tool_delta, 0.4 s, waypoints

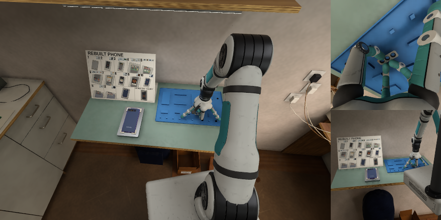R 212 805 584, 0 100 0, 8 0 100, 16, tips 0 -17 132, 109 -36 133, 9 13 132, -9 13 132, -108 -35 133. Base. Camera 817, 0 80 61, 100 0 0

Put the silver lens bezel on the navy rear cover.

R501500491499500500498t500501500i500500500m500499500r499499500l499499499 B499500500
